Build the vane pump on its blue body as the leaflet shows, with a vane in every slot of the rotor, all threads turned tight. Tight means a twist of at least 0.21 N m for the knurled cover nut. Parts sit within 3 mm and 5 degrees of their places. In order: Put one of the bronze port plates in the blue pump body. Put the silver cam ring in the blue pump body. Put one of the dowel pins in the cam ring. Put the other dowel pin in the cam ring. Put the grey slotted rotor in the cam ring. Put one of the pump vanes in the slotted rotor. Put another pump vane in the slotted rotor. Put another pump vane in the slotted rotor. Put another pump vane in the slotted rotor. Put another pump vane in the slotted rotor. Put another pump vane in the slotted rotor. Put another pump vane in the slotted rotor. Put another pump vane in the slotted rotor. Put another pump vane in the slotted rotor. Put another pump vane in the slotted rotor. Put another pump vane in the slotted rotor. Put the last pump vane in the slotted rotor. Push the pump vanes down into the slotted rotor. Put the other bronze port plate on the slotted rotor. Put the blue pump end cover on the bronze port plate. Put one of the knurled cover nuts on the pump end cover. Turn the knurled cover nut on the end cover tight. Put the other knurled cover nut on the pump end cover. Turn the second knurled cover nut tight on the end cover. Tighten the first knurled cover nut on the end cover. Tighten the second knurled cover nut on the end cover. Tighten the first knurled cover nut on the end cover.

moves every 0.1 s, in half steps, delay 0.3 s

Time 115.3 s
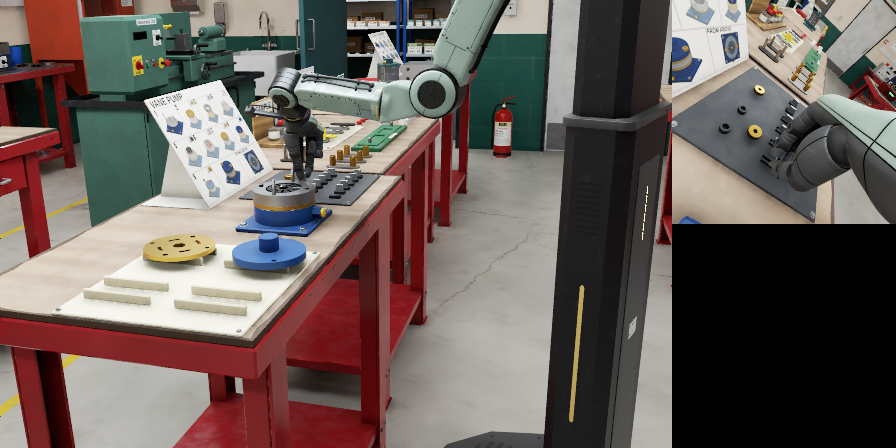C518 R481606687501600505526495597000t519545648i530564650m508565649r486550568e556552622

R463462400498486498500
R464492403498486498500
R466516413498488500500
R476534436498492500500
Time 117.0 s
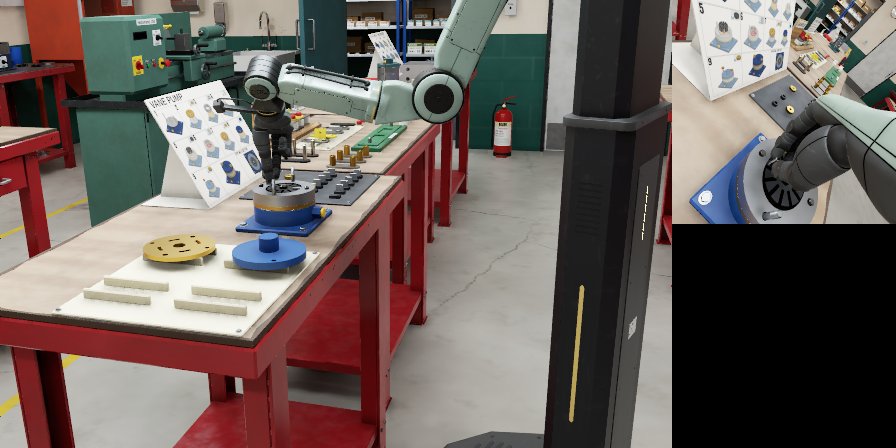C518 R466598646500600504506496600000t519545648i530564650m508565649r486552567e554552610

hold
R500500500
hold
hold
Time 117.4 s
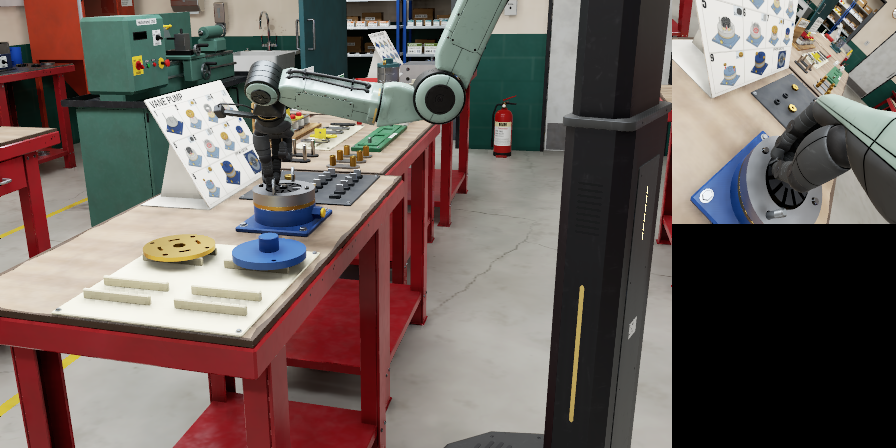C518 R466601646500600504505496600000t519545648i530564650m508565650r486552567e554552610

R500504500t500505499i500497499m500498499
R500508500t500499500i500500501m500499500
Ri500501500m500501500
hold
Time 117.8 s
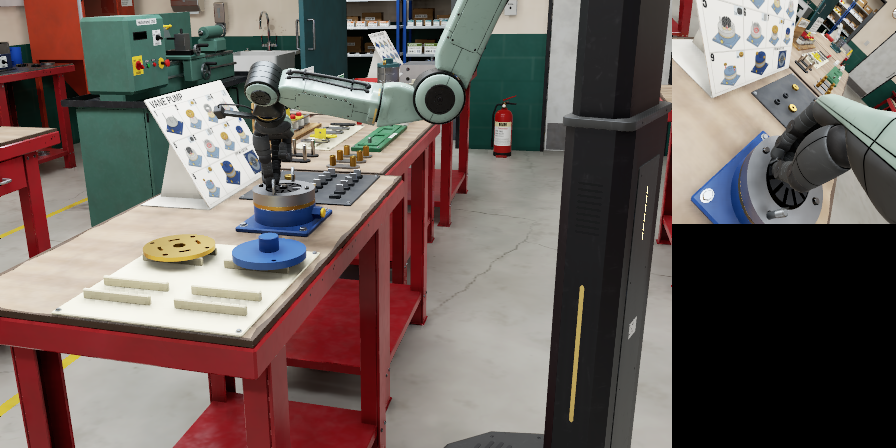C518 R466601646500600504505496600000t519545648i530564650m508565650r486552567e554552610

Rt500499500i500501499m500502500
Ri500502500
R500492500t500495500i500505500m500505500r500500501
R500482500t500490500i500510500m500510500r500498505
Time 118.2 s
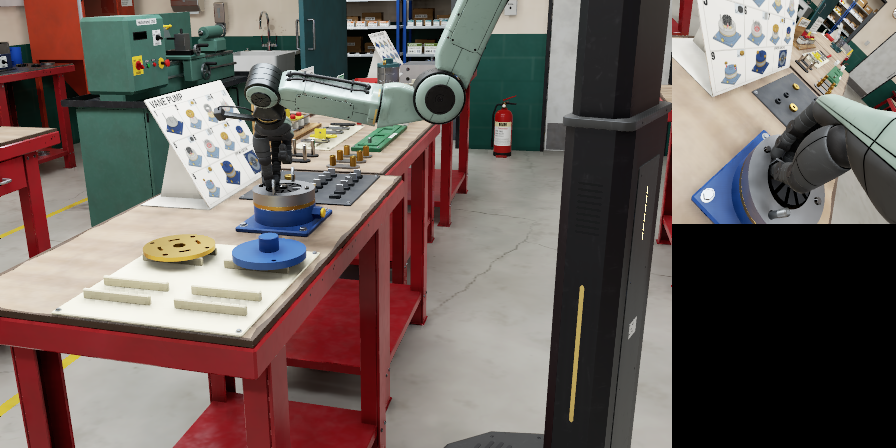C518 R466602646500600504505496600003t519543648i530565650m508566650r486552567e554552610

R503470503t501490500i500511500m500511500r500499506
R506464509t501494501m500507500r500499506
R515460521500504500500t501499501r500499506
R527458537500506500500r500498505
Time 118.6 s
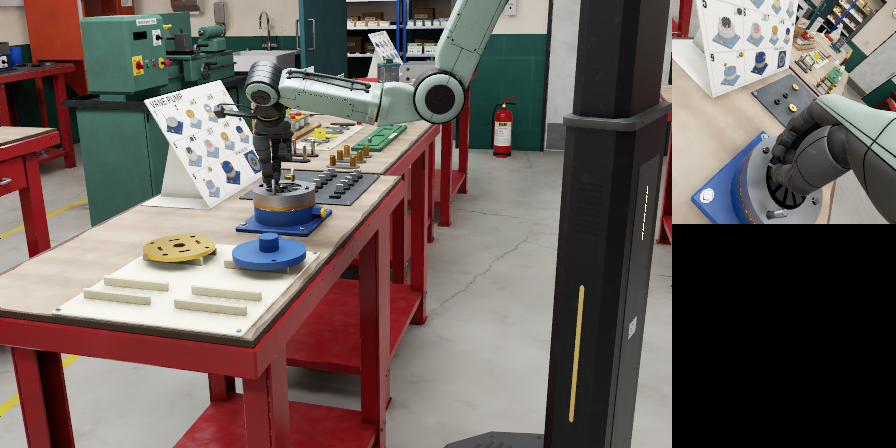C518 R466601646500600504505496600009t519541648i530568650m508570650r486552568e554552610

R542464558500508500500t500501500i500501500r500498504
R556476576502510500500
R562496585502510500500
R563514589500510498500r500500501
